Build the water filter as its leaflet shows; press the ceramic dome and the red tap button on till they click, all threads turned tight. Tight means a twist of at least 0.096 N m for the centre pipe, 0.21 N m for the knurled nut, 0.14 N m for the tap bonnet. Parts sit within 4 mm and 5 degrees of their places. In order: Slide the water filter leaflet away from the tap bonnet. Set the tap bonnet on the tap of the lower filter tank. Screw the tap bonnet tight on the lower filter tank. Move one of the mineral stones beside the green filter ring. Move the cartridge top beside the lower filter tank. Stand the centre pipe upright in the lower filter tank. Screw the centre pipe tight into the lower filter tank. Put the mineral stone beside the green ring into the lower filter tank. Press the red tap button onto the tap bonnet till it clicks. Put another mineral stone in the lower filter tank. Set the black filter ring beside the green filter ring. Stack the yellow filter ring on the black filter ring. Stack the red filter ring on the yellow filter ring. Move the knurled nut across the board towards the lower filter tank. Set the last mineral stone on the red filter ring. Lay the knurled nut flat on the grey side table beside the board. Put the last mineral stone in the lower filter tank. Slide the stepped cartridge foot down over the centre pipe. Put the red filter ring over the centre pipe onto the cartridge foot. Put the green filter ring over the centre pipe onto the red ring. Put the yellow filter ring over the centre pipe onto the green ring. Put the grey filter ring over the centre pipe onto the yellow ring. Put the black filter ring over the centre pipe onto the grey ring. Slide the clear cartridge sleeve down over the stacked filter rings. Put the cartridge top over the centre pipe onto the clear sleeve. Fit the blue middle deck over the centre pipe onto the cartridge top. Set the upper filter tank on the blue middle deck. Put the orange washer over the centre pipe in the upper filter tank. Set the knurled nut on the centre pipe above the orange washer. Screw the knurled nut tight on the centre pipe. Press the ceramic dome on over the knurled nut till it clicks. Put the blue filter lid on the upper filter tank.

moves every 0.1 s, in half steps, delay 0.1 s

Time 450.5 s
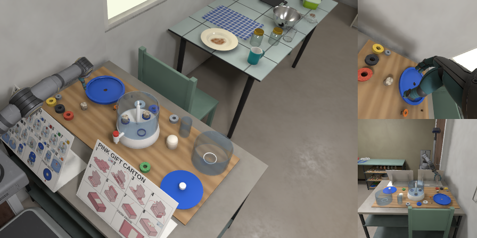C549 R410780535506600502461501592061t512503605i520576605m506576605e385720442

hold
hold
hold
hold
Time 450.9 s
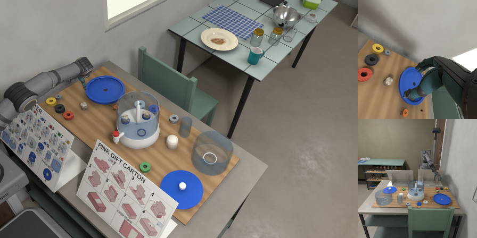C549 R410780535506600502461500592061t512503605i520576605m506576605e381717445

hold
R488512499502488498500
R475526497504476496500
R455548495505458491500
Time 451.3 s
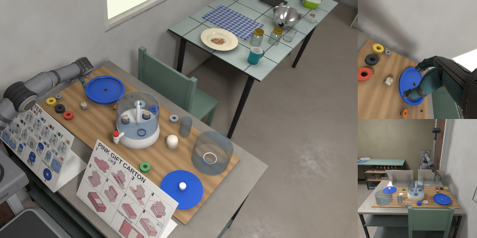C549 R409781535506600503459500591061t512503605i520576605m506576605e381717445

R443564495507444489500
R429578494511432487500
R421586493512424486500
R416590492515420488500
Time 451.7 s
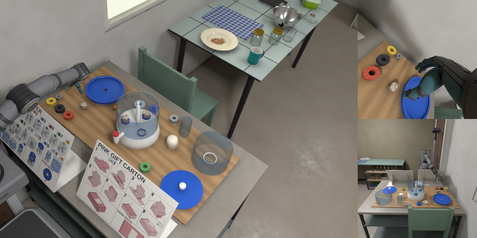C549 R400791535511599509434501575061t512503605i520576605m506576605e382720445

R414592492517418490500
R416594492519416492500
R418592492519418494500
R425584493518424496500
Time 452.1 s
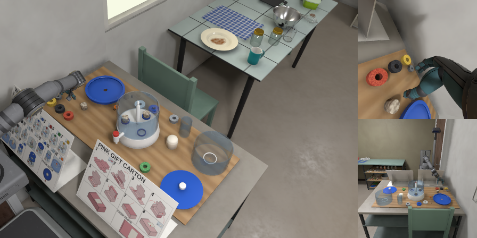C549 R387805534510597522408500540061t512503605i520576605m506576605e384727447

R433574494516434496500
R447560494512448499500
R461544495510460499500
R477526497
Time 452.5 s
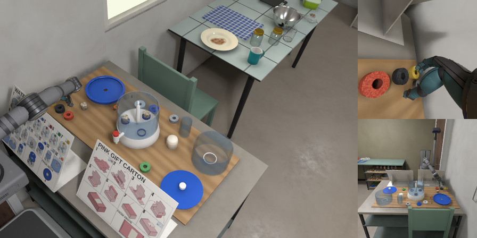C549 R377816534502595532400500506061t512503605i520576605m506576605e384736451

R490512499
hold
R500500498500498500500
hold
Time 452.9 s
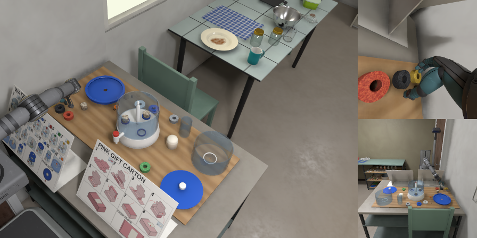C549 R374819534500594534400501498061t512503605i520576605m506576605e384740453

hold
R502510500
R502520500
R500532500
R500536498500500502500
R500540498
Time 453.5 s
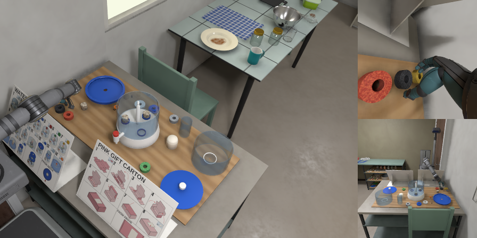C549 R374821534500594534400500497061t512503605i520576605m506576605e383742453

R500540498
R500530500
hold
R502506500
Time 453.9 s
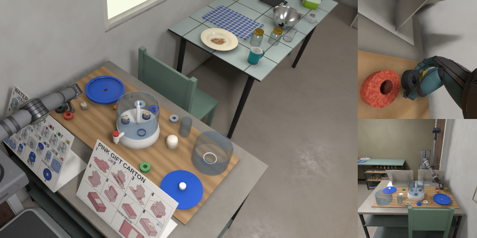C549 R374828533499594534400500497061t512503605i520576605m506576605e383746454

hold
hold
hold
Rt500504500i500494500m500495500
hold
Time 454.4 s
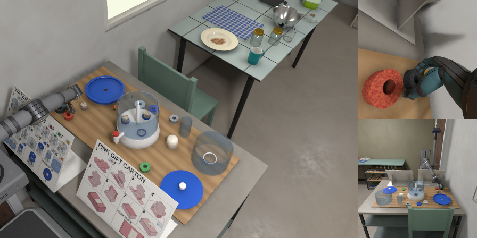C549 R374829534499594534400500497061t512503605i520576605m506576605e383747454

Rt500504500i500494500m500495500
Rt500504500i500494500m500495500
Rt500504500i500494500m500495500
Rt500504500i500495500m500495500
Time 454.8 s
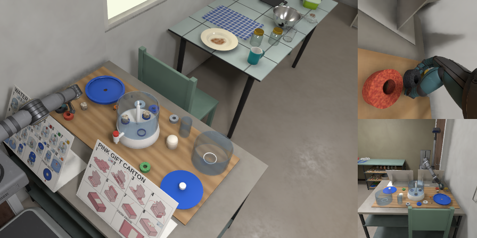C549 R374829534499594534400500497048t512508605i520568605m506569605e383747454

Rt500499500i500500501m500495500
Rt500501500i500500501m500499500
Rt501506500i500498500m500499500
Rt501511499i500495499m500497499
Rt501512499i500495499m500496499
Rt500512499i499494499m500494499
Ri499493499m500493499
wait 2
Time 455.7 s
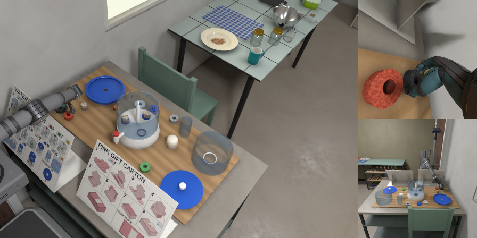C549 R374829534499594534400500497044t512509605i520566605m506566605e383747454

R502478498
R506458497500504500500
R528436497500516500500
R556424493500534500500
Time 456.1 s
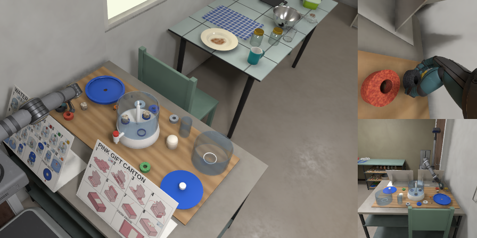C549 R375825533499594534400500498044t512509605i520566605m506566605e383745454

R585420490500552500500
R607422485500566500500e529420442
R618424480500574500500e523420441
R624426477500578500500
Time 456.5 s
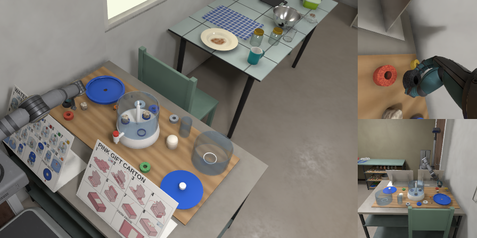C549 R388813532509594533403500525044t512509605i520565605m506566605e388735447

R623424471502580500500
R623424469502582500500
R621424466502584500500
R618422462500584500500
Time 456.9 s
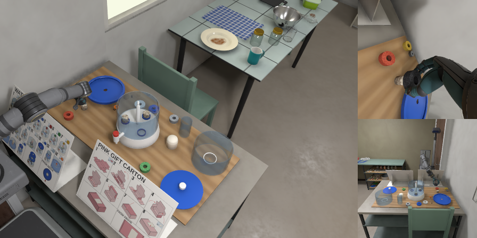C549 R407802527522594527423500563044t512509605i520565605m506566605e390723438

R618422458500586500500
R615420454500586500500
R615420450500586500500
R612420446500586500500
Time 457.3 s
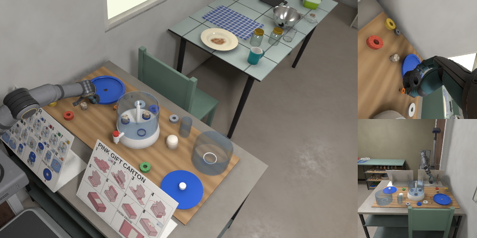C549 R426790520531594514459500591044t512509605i520565605m506566605e386712432

R610424441500588500500
R605432437500588500500
R603450433500588500500
R602468429500588498500
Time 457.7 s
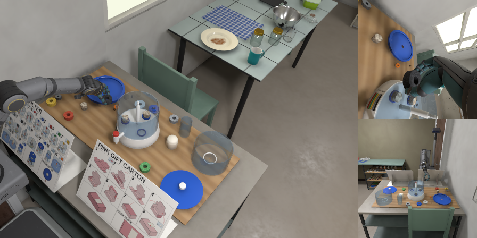C549 R442779511534594499505500600044t512509605i520565605m506566605e379705432

R600484424500588498500
R595492420500588498500
R593496415500588498500
R590498411500588498500
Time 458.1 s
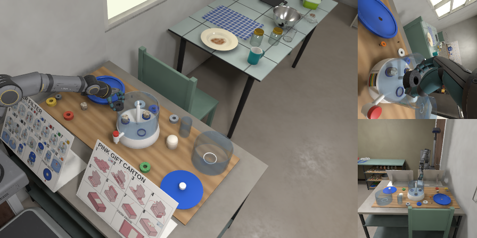C549 R458776498529594484550500587044t512509605i520565605m506566605e373704438

R588498407500590498500
R583502404500588498500
R579512400498588498500
R571530401498582498500
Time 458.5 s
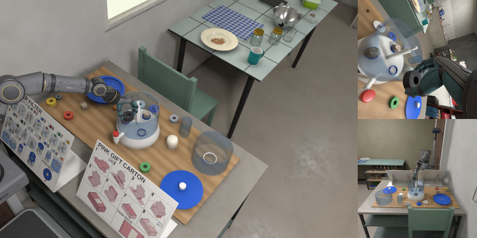C549 R471776483519594472584499554044t512509605i520565605m506566605e372711447

R557566417498568500500
R541600437498550500500
R529628452500536500500
R522640463500526498500e528594519
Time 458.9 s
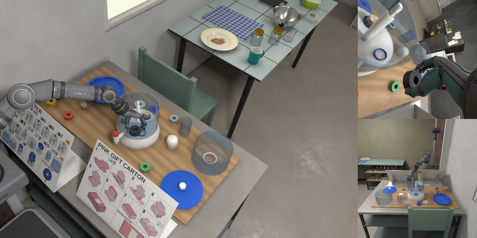C549 R479786470507594467598500521044t512509605i520565605m506566605e378723451

R513646474500518498500
R508644485
R501634494
R500618498
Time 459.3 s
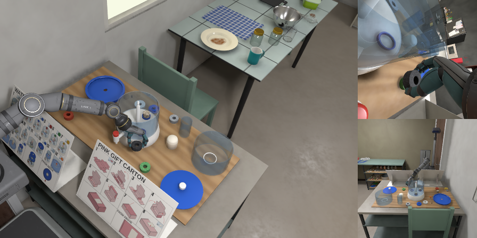C549 R481806467505594466599499512044t512509605i520565605m506566605e382737453

R500594500
R500570500
R500542500
hold
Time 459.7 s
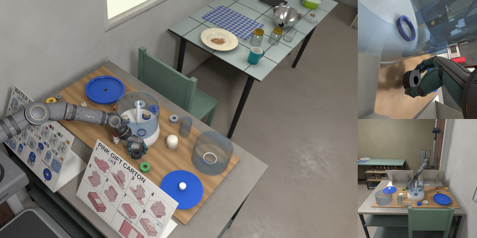C549 R481823466505594466599499511044t512509605i520565605m506566605e385748453

R500506500
R500502498
hold
hold
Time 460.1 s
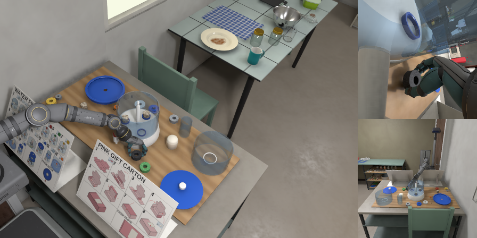C549 R481825466505594466599499511044t512509605i520565605m506566605e385750452

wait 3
Ri500495500m499493498e511490491
Re514484486
hold
Re525472473
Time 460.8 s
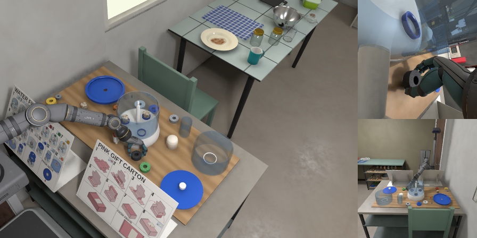C549 R481825466505594466599499511044t512509605i520565605m505566605e385750452

Re523474475
Re527474471
R500498500500500500500e525480471
Re521486475
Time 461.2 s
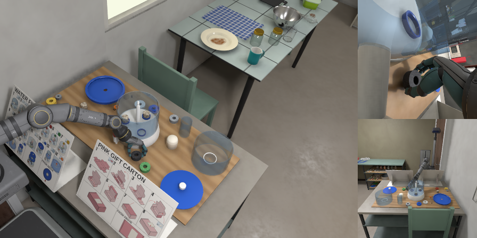C549 R481825466505594466599499511043t512509605i520565606m505566605e389746448

R502496500
hold
hold
hold
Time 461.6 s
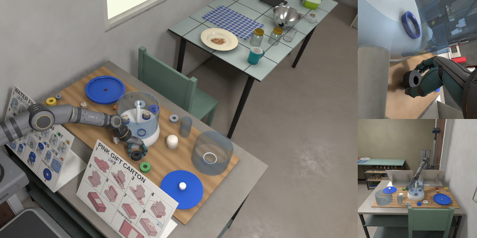C549 R481825466505594466599499511043t512509605i520565606m505566605e391744445

hold
R500502498512500501500
R500506496520500502500
R499510494520500502500
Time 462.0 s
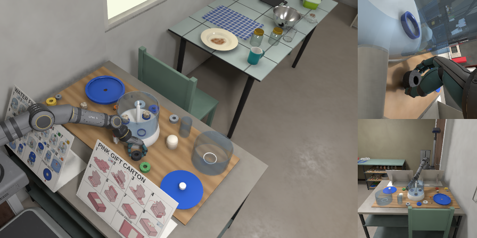C549 R481825466505594467599499511043t512509605i520565606m505566605e391743445

R500512496
R502514498506500501500
R502516498
hold
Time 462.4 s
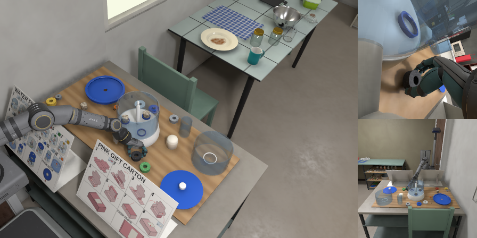C549 R481827466503597475599499511043t512509605i520565606m505566605e392741444

hold
hold
hold
R502508496498500496500t500509499i499496499m500495498
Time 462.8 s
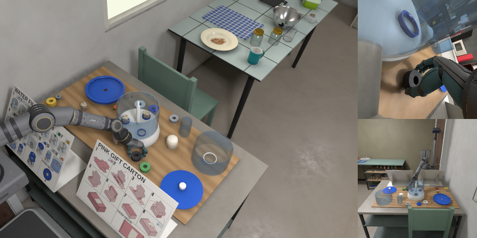C549 R481827467502597476599501510043t512509605i520565606m505566605e393742443

Rt500503500i500499500m500498500
R502508496500502496500t500499500i500501500m500501500
R502504498500500496500t500499500i500502500
R502486498t500498500i500502500m500502500
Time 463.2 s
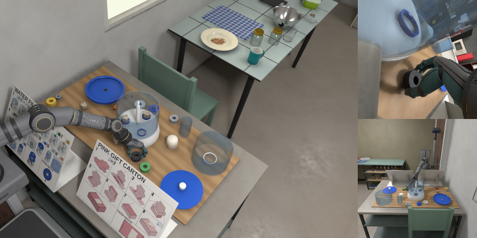C549 R481828466501597476600501509046t512507605i520566606m505567605e393742443

R502462498498496496500t500498500i500503500m500503500
R502426500t500495500i500507500m500507500
R498396500t500494500i500509500m500508500
R494376503500496500500t500497500
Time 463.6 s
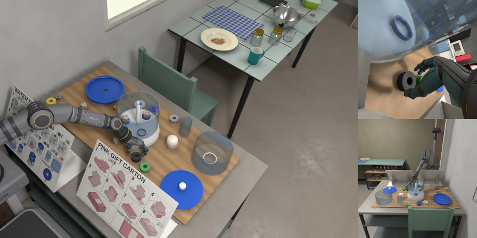C549 R481821466503597476599499511055t512504605i520571606m505572605e392739443

R489364505500494500500i500503500
R478360515502488500500
R464360522502484502500
R451362530502478502500
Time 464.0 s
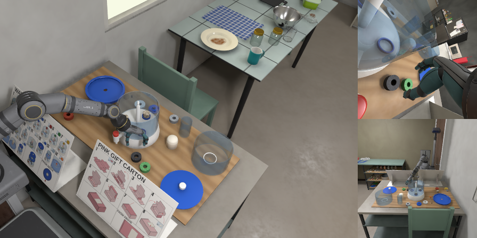C549 R479801467505597476599499514061t512502605i520576606m505576605e388724441

R442370535502474502500
R423394547504464502500
R404424558504456504500
R387456570504448504500
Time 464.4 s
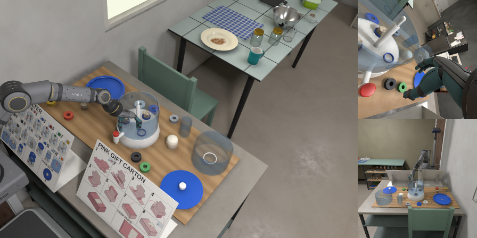C549 R472783472507597478596499526061t512502605i520576606m505576605e380709437

R380478575505444505500
R376498577505440505500
R376510577507440505500
R376520577507440505500
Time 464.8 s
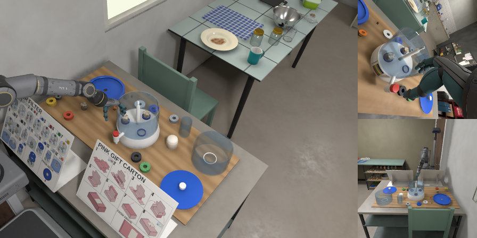C549 R452778485511598484583500556061t512502605i520576606m505576605e372699432

R378528575505442505500
R378534575505442507500
R378536577505442507500
R380536577505442507500
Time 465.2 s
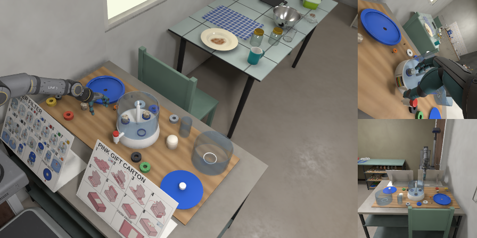C549 R433782498512599490561500579061t512502605i520576606m505576605e369696429

R380534577503442508500
R380534575503442508500
R380534577503442508500
R380536575503442508500
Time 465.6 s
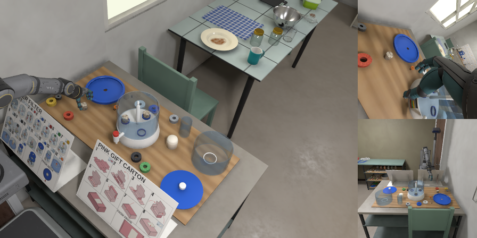C549 R414788510511599495533501594061t512502605i520576606m505576605e371697429

R380534577503442508500
R380534577501442508500e547552527
R380534577501442508500
R380534577501444510500
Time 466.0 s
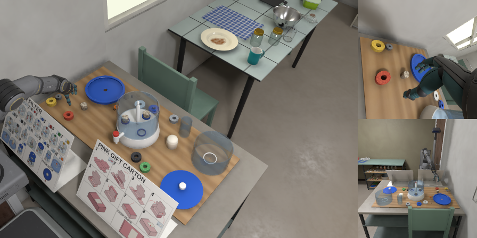C549 R397793521509600499506501600061t512502605i520576606m505576605e377703432

R380534577501444508500
R380534577499442508500
R380538577499442508500
R388546572499446508500
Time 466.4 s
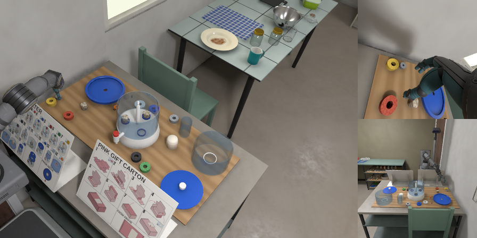C549 R376799535504600500472501596061t512502605i520576606m505576605e383714439

R399558564499452506500
R429574545498466504500
R461584525
R485580508500492502500
